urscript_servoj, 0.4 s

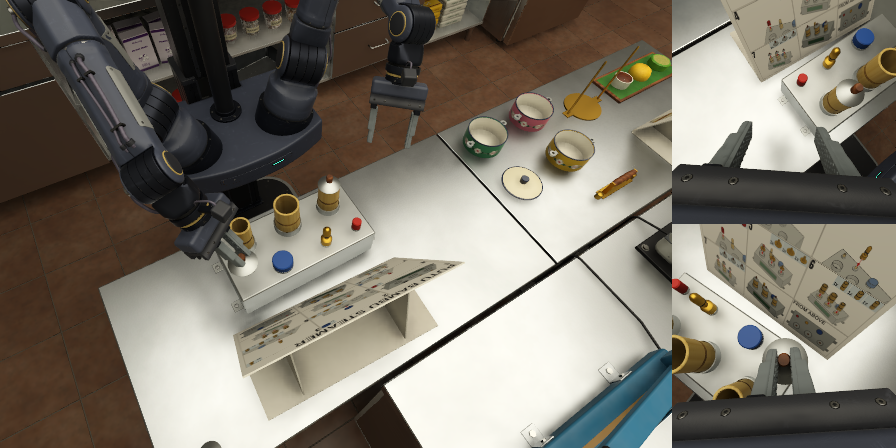R joints -38 14 -40 104 14 42 129, 500 -172 213, 40 32 -86, 63 -77 0, 13. L joints -22 -4 -20 109 -2 52 138, 424 216 254, 38 -32 -87, -65 -76 0, 70. Torso joints 507. Base. Camera 861 -230 918, -41 31 -86, 52 85 6
servoj([-0.6604, 0.2479, -0.6903, 1.8097, 0.2431, 0.7322, 2.2505]) # right
rq_move(224) # right
servoj([-0.3756, -0.0753, -0.3490, 1.9084, -0.0354, 0.9112, 2.4084]) # left
rq_move(92) # left
set_torso([0.507])
set_base([0.000, 0.000, 0.0000])

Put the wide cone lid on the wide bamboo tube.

servoj([-0.9169, 0.1528, -0.6336, 1.9069, 0.0814, 0.7440, 2.5059]) # right
rq_move(238) # right
servoj([-0.3753, -0.0742, -0.3496, 1.9079, -0.0344, 0.9104, 2.4076]) # left
